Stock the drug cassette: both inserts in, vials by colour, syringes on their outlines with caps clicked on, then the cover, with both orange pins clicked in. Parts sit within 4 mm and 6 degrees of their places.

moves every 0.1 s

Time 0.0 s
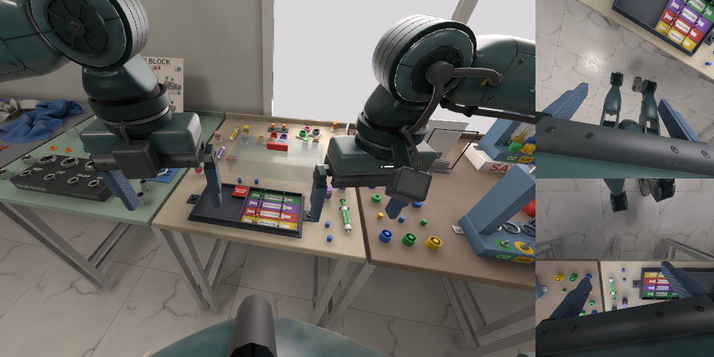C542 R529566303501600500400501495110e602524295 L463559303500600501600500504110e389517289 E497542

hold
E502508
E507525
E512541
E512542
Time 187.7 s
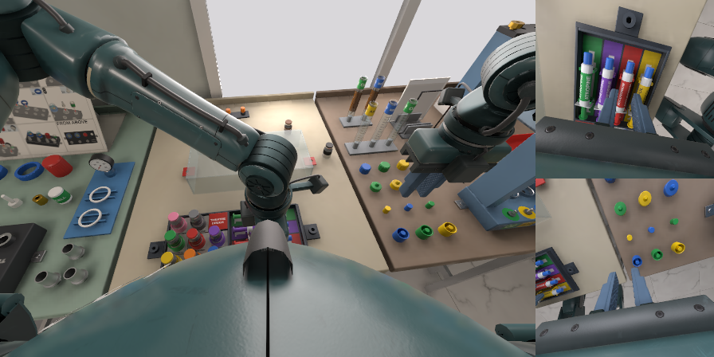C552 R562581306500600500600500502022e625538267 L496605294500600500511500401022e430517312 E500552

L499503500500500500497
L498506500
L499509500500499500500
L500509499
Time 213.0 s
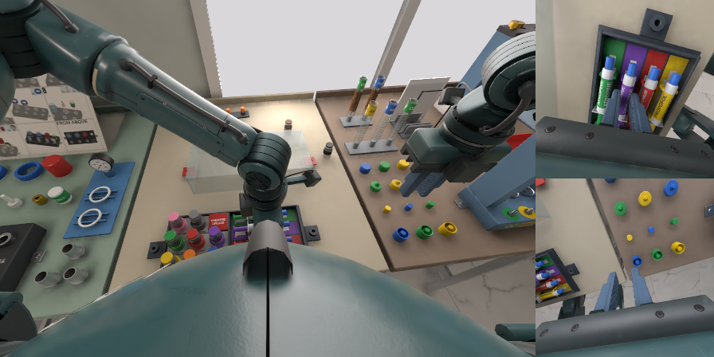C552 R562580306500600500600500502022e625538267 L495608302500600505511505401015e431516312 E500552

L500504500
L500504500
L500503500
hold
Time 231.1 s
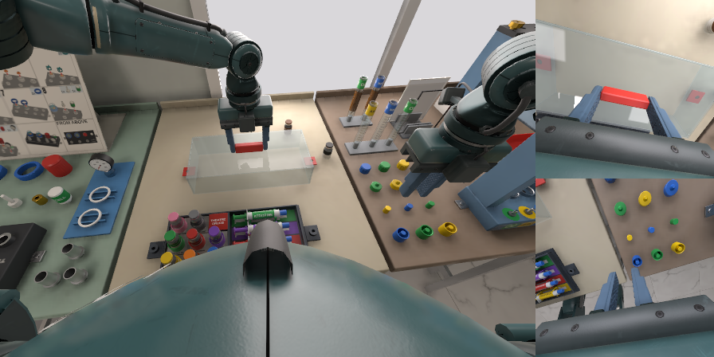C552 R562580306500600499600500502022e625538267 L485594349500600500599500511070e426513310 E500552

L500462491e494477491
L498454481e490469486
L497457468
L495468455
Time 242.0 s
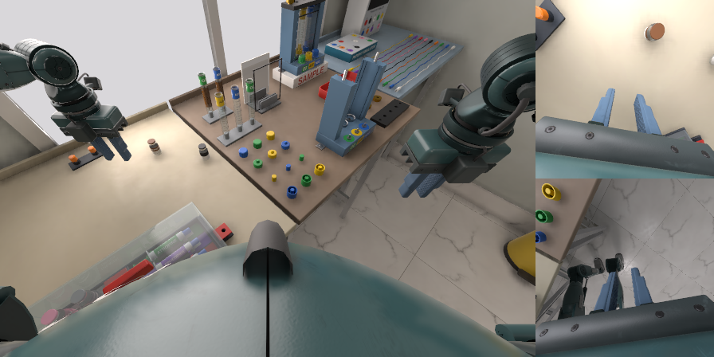C552 R562581306500600500600500502022e625538267 L405595344500600499600500495032e373522277 E500552

L451508532e506504511
L451508532e509505515
L451509533
L452508532
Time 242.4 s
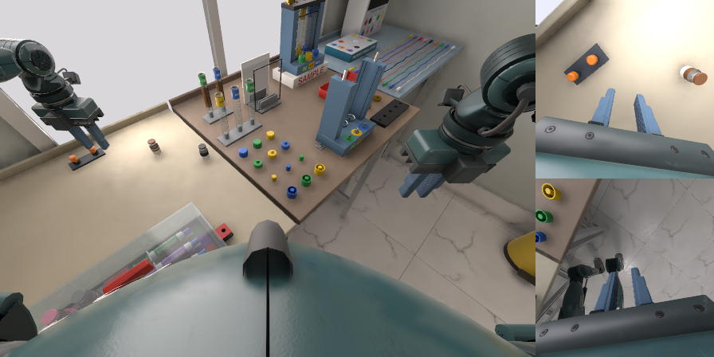C552 R562581306500600500600500502022e625538267 L383599357500600499600500495032e377525283 E500552

L457507529501500500500
L467505522
L479504516
L491502509
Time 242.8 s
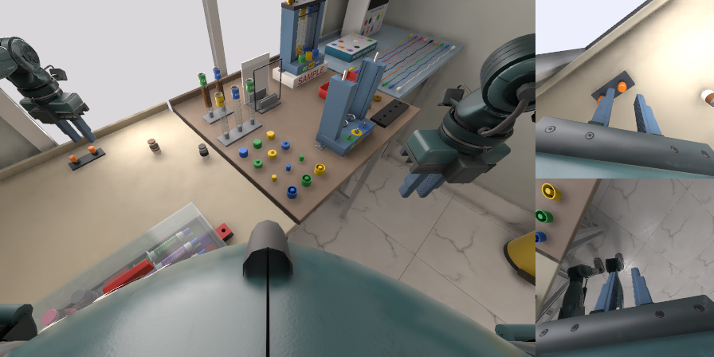C552 R562581306500600500600500502022e625538267 L371601366500600500600500495032e384531292 E500552

hold
hold
hold
L499505499
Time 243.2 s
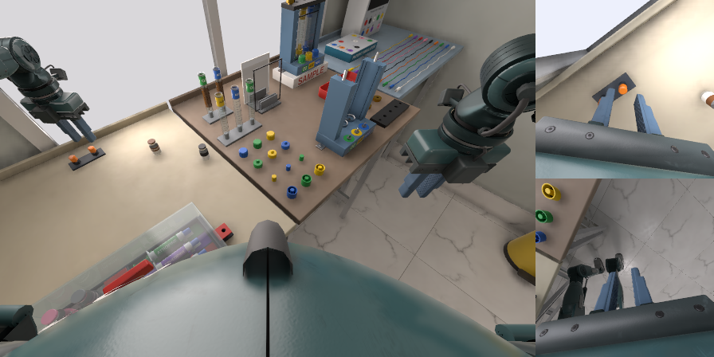C552 R562581306500600500600500502022e625538267 L371601366500600500600500495032e384532293 E500552

L499511498500499500495
L499516498
L499517499
L500515500
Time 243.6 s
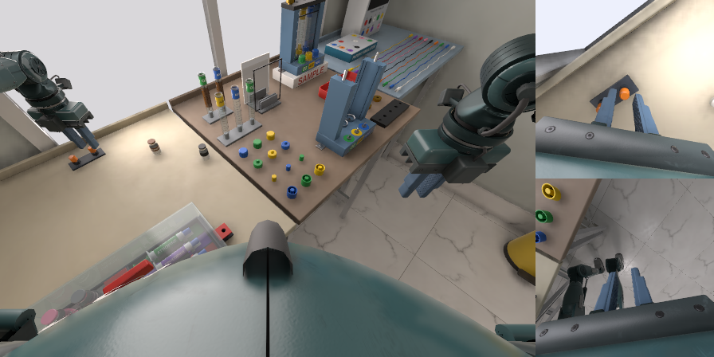C552 R562581306500600500600500502022e625538267 L370607365500600500600500496027e384535293 E500552

L500511500
L500506500
hold
hold
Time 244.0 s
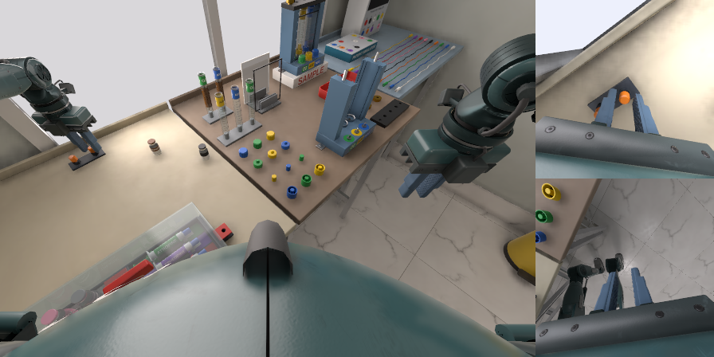C552 R562581306500600500600500502022e625538267 L370610365500600500600500496027e385536294 E500552

L500499500500500501473
L500500500
L500500500500500500500
hold
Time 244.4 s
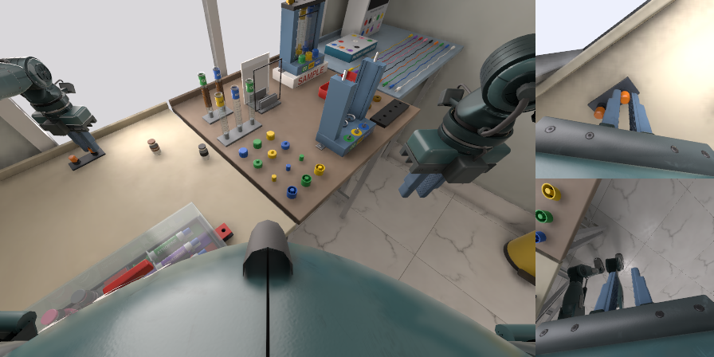C552 R562581306500600500600500502022e625538267 L370609365500600500600500495015e385536294 E500552

hold
hold
L500489500
L502475499500502500500e496484496
L509459495500509500500e491472489
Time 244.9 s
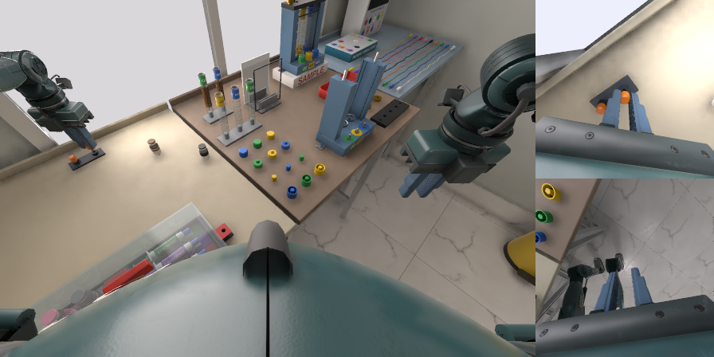C552 R562581306500600499600500502022e625538267 L370606365500600500600500495015e384533293 E500552

L517452490500518500500
L528456483500531499500
L536469478499540499500
L541481476499545499500
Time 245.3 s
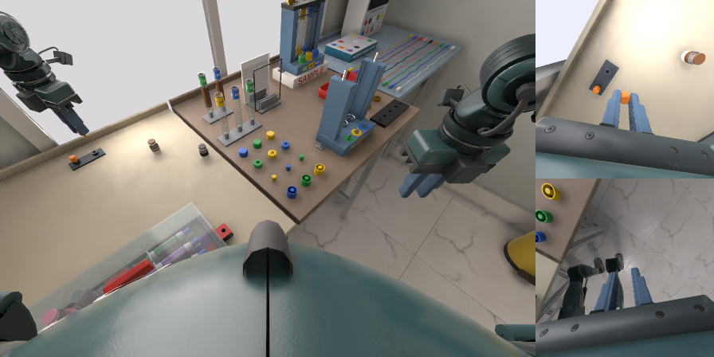C552 R562581306500600500600500502022e625538267 L381587359500600500590501456015e377523284 E500552

L543488476500547499500e489493482
L543492475500547499500e492494486
L542494475500546499500e494496489
L542494475500546499500e495498491
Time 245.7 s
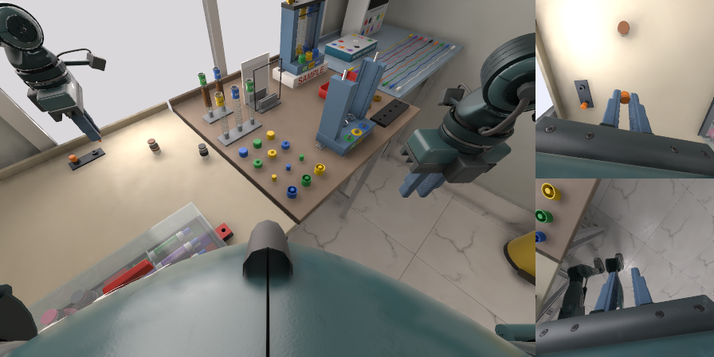C552 R562581306500600499600500502022e625538267 L399583348500600501541501409015e373520277 E500552

L541494476500546499500e498498496
L542494475499546500500e500497499
L542494475499546500500e501497501
L542493476500546499500e503496503
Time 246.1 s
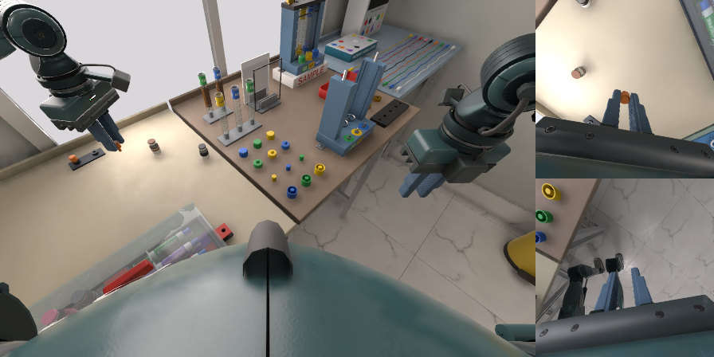C552 R562581306500600500600500502022e625538267 L416581337499600500475500403015e373519275 E500552

L542494476500546499500e504495505
L542494476500545499500e507493508
L542494475499546499500
L542493475500546499500
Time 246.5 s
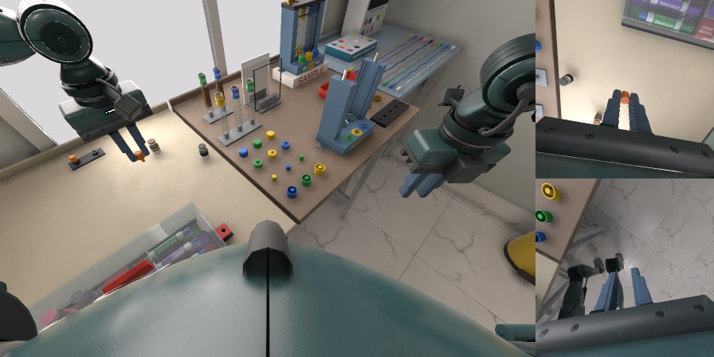C552 R562581306500600499600500502022e625538267 L434578326500600500420500440015e375516279 E500552

L542493475500546499500
L542495475500546499500e517491518
L542497475500546500500e520489520
L542502475500546500500e523493523
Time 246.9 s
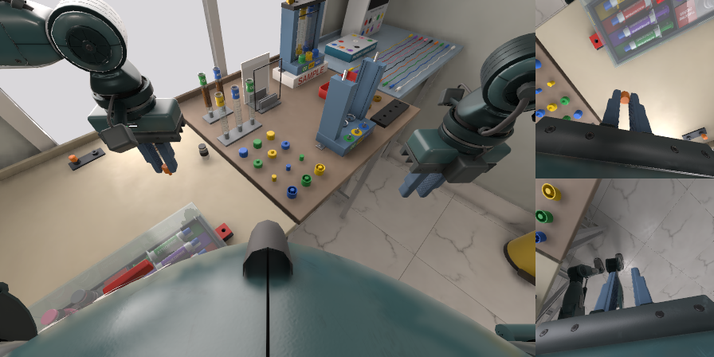C552 R562581306500600500600500502022e625538267 L452576315500600500400500504015e382513286 E500552

L541510476499545499500e527499526
L539524477499543499500e528506528
L535537480500538499500e530514529
L525549485500528500500e526522526
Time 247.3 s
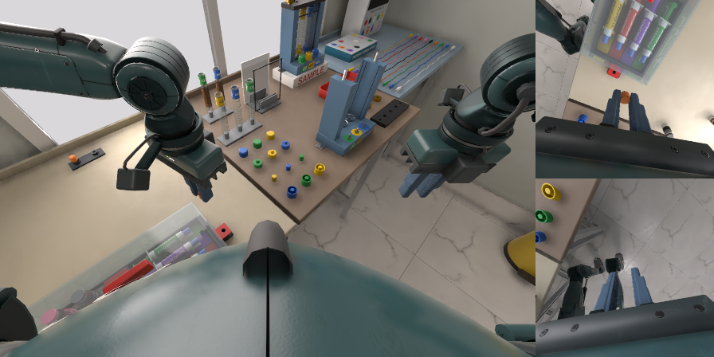C552 R562581306500600500600500502022e625538267 L468585305500600500422500562015e394515298 E500552

L515553491500517500500e519525520
L506544496500507499500
L502531499501502499500
L500515500
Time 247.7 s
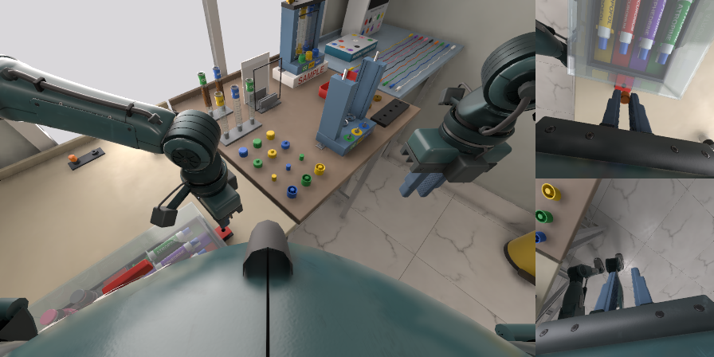C552 R562581306500600500600500502022e625538267 L472602302500600499433501574015e400524304 E500552

hold
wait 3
L500500500
L499501499
L499503497
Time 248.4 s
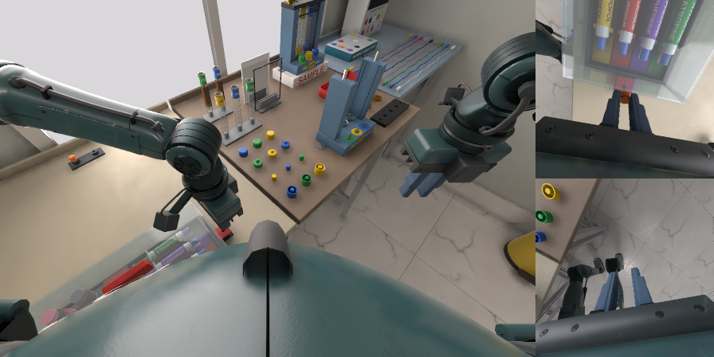C552 R562581306500600500600500502022e625538267 L472604302500600500433500574015e400525304 E500552

L499504497
L499504498
L499504499
L499505500
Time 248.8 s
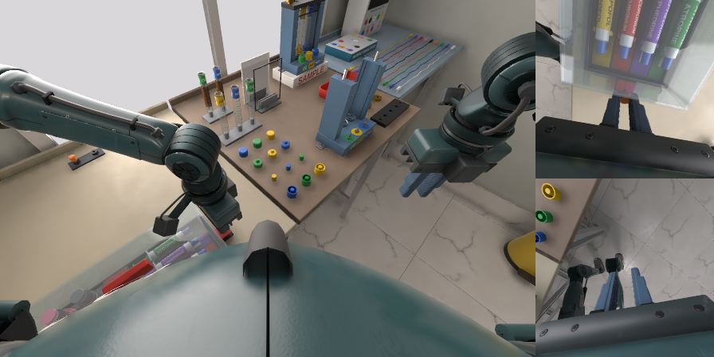C552 R562581306500600500600500502022e625538267 L471606301500600500433500574015e400526304 E500552

L500505500
L500505500
L500505500
L500505500
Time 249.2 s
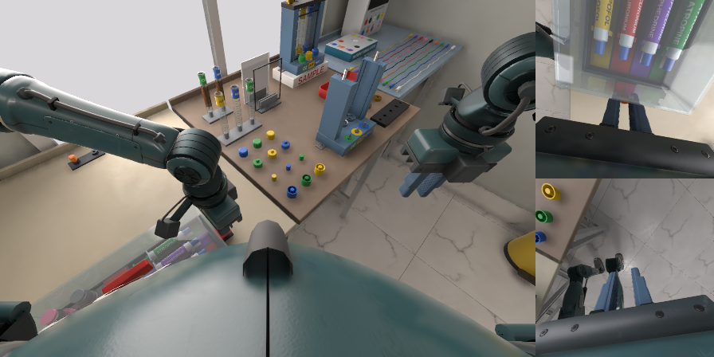C552 R562581306500600500600500502022e625538267 L471608301500600500433500574015e400527305 E500552

L500504500
hold
L500500500
hold
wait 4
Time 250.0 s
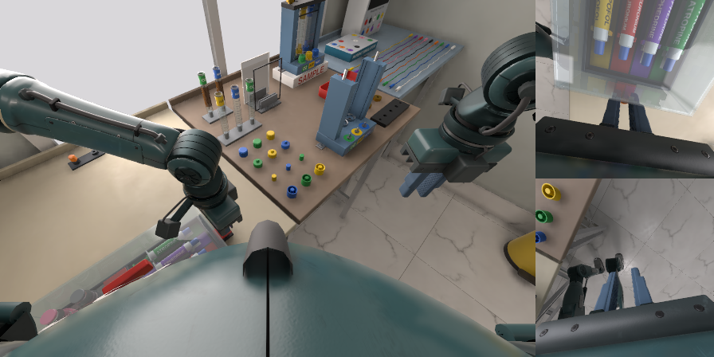C552 R562581306500600500600500502022e625538267 L471608301500600500433500574015e400527305 E500552

L500500500500500500510
hold
hold
hold
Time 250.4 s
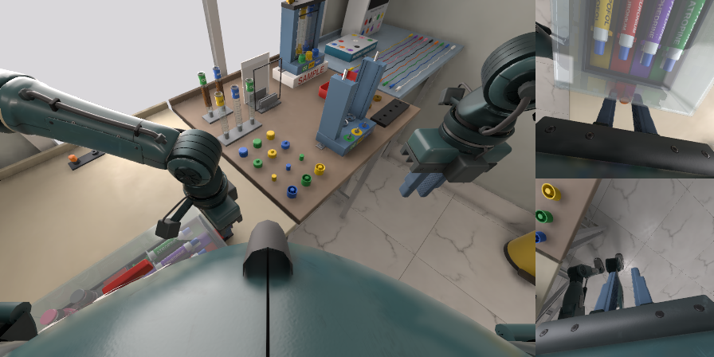C552 R562581306500600500600500502022e625538267 L471608301500600500433500574025e400527305 E500552

L500498500
L500494500
L500490501
L501490501
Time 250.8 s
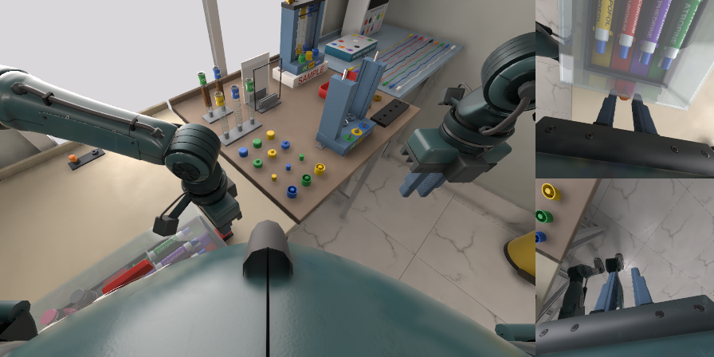C552 R562581306500600500600500502022e625538267 L471606302500600500433500574025e400526304 E500552

L501491501
L500495500
hold
hold
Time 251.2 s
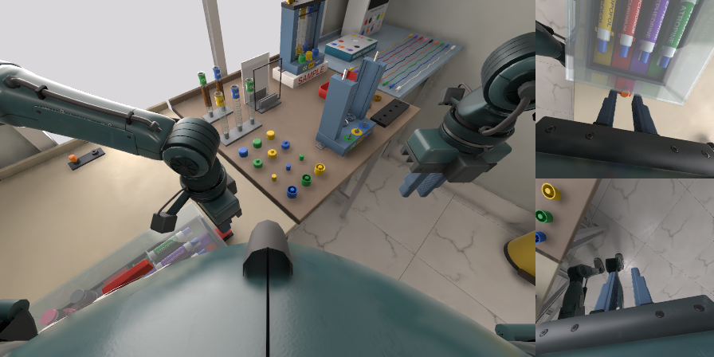C552 R562581306500600500600500502022e625538267 L472604302500600500433500574025e400525304 E500552

L500500500500500500476
hold
hold
hold
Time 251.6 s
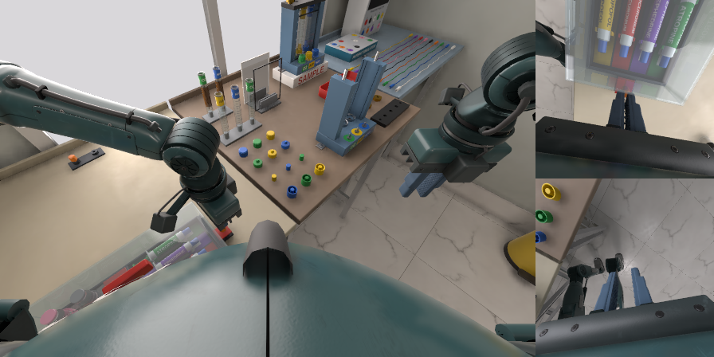C552 R562581306500600500600500502022e625538267 L472604302500600500433500574000e400525304 E500552

hold
hold
hold
L500502500
L500506500
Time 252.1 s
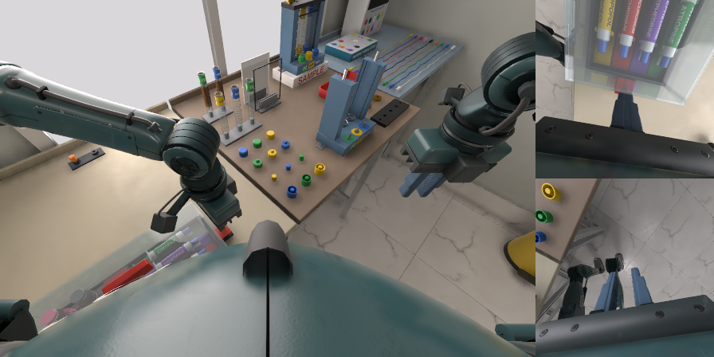C552 R562581306500600500600500502022e625538267 L472604302500600500433500574000e400525304 E500552

L500508500
L500508501
L500507501
L499510500
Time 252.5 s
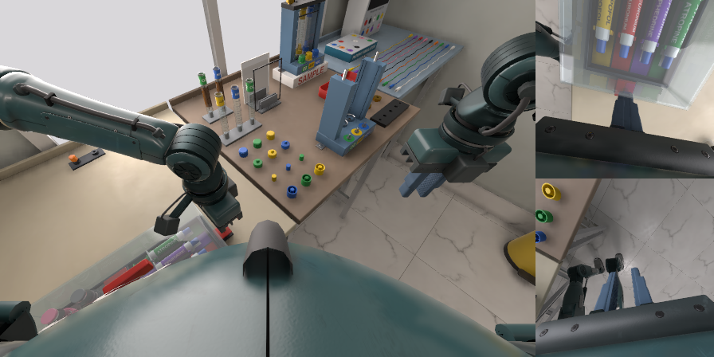C552 R562581306500600500600500502022e625538267 L472606302500600500433500574000e400526305 E500552

L499512500
L499511501
L499512501
hold
L499509501
L499504501
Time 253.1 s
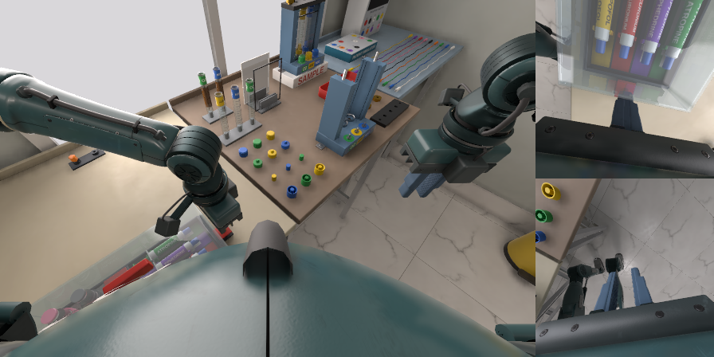C552 R562581306500600500600500502022e625538267 L472607302500600500433500574000e400527305 E500552

L499500501
L499496501
L500495500
hold
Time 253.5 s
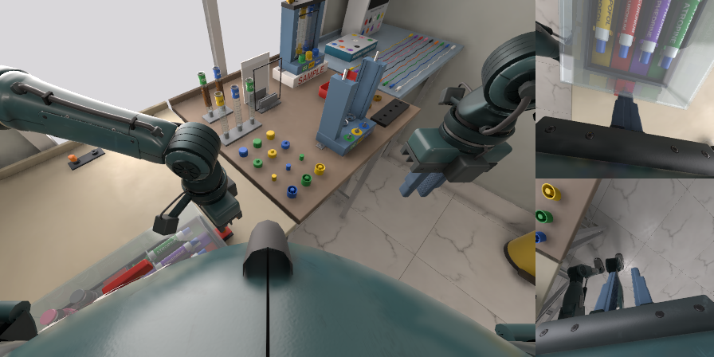C552 R562580306500600500600500502022e625538267 L472606302500600500433500574000e400526304 E500552

hold
hold
L500488501
L500473501
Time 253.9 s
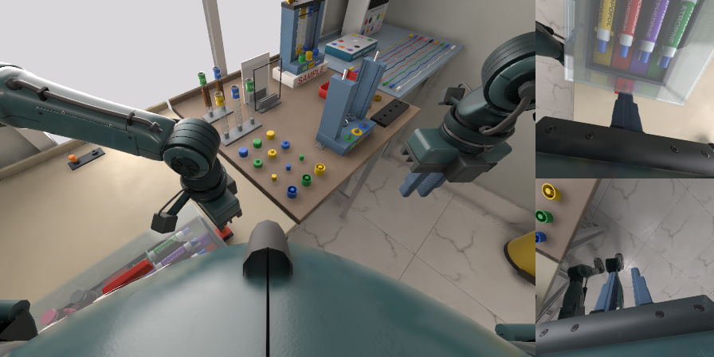C552 R562581306500600500600500502022e625538267 L472602302500600500433500574000e400525304 E500552

L499455501500499500500e495474491
L497444501499497500500e493469487
L491439504499491500500e485469481
L481443509499483500532e479475475
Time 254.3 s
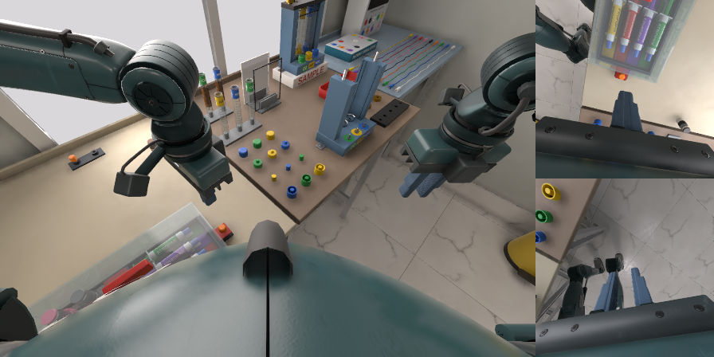C552 R562581306500600500600500502022e624538267 L470582303500600500428500570000e395514298 E500552

L469452515500471500500e471484470
L459464519500461500500e468493467
L453479522499455500500e470500468
L451491523499454501500e472507471
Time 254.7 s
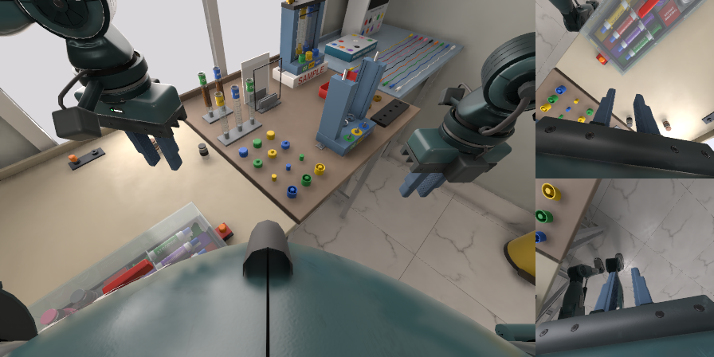C552 R562581306500600500600500502022e625538267 L452566312501600499401501516032e383510285 E500552

L450500524499453501500e476510474
L450505524500453501500e479510475
L451507523500454501500
L451506523500454501500
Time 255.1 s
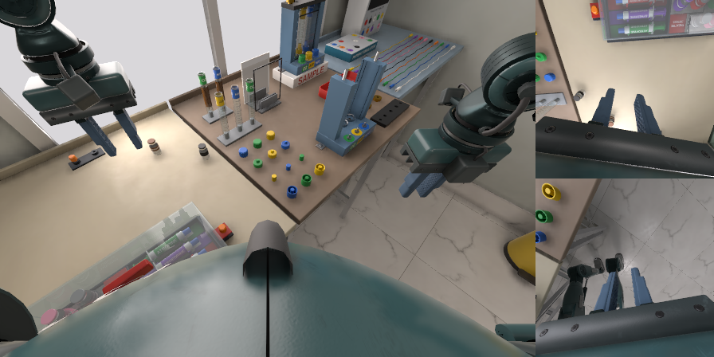C552 R562581306500600500600500502022e625538267 L434567320501600500409501458032e373514274 E500552

L451506524500453501500
L451506523500454501500
L451507523500453501500e494505490
L452507523499454501500
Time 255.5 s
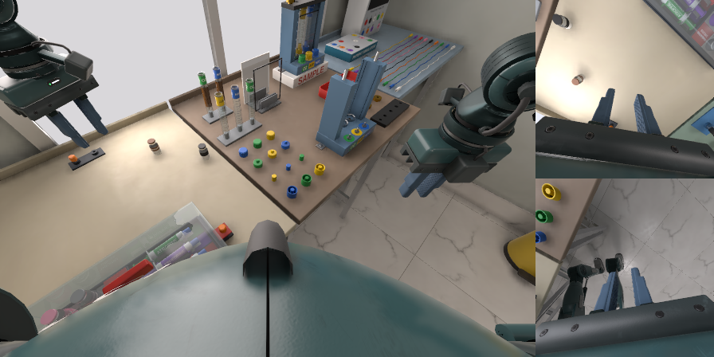C552 R562581306500600500600500502022e625538267 L410570332501600500465500406032e369519269 E500552

L452506524500454501500
L451506524500453501500
L451506523500454501500
L451506523500453501500e504498508
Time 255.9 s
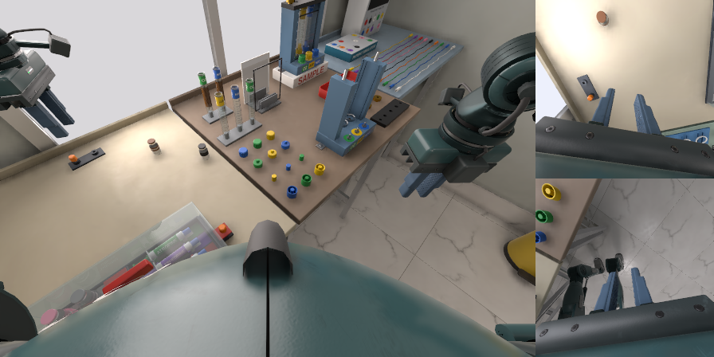C552 R562581306500600500600500502022e625538267 L390572342501600500532500405032e369521269 E500552

L453508523500454501500e506498512
L452511524500454501500e508501517
L454523523500456501500e510505521
L457534521500458501500
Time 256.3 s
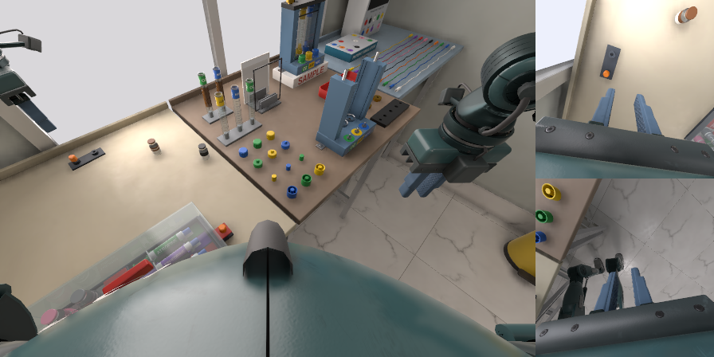C552 R562581306500600500600500502022e625537267 L369579352501600500584499446032e372521275 E500552

L468545516500469501500
L479551511500480501500
L490544506500490501500
L497530502501496501500
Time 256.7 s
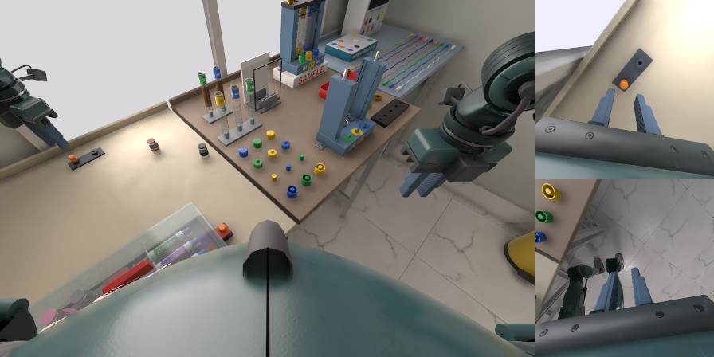C552 R562581306500600500600500502022e625538267 L362598356500600499595500470032e376529283 E500552

L500515500
hold
L500501501500501500500
hold
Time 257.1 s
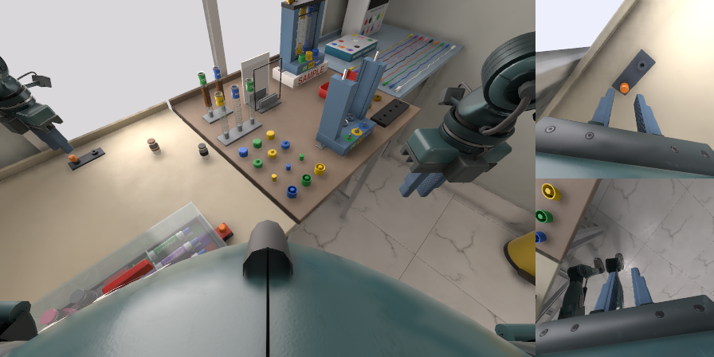C552 R562581306500600500600500502022e625538267 L361600356500600500595500470032e376530283 E500552

L501500500
hold
hold
L499505500
